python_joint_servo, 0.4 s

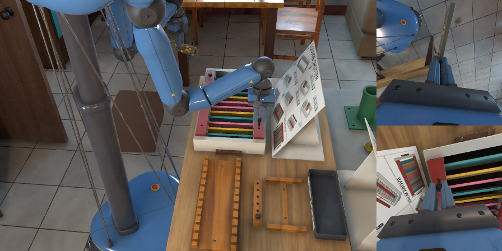R joints 10 4 109 0 -113 -71, 445 -279 121, 0 0 -100, -88 48 0, 14. L joints 23 -8 126 0 -114 -80, 352 331 145, 6 2 -100, 84 54 6, 7. Torso joints 802. Base. Camera -171 -1277 1118, 24 71 -66, 93 -36 -6
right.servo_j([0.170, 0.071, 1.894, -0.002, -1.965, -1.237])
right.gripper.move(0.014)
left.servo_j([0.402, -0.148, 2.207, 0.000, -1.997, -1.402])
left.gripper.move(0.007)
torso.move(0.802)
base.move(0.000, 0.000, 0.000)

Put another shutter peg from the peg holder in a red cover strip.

right.servo_j([0.175, 0.067, 1.886, -0.001, -1.952, -1.242])
right.gripper.move(0.000)
left.servo_j([0.402, -0.148, 2.208, 0.000, -1.997, -1.402])
left.gripper.move(0.000)
